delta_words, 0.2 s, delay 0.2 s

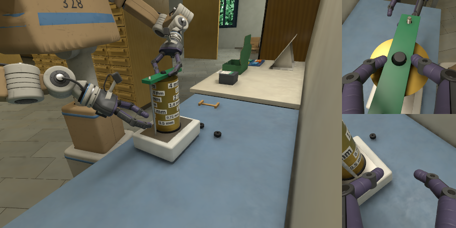R -90 252 484, 80 58 19, 23 0 -97, 46, tips 0 -32 146, 0 31 147. L -35 164 671, -27 61 -75, -95 -3 31, 33, tips 0 25 145, 0 -24 146. Base. Camera 461, -3 44 90, 100 6 0

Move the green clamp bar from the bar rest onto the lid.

R right 0 L down 1 near 1 tipaway 0 open 10t500506500i500495501 B500500500
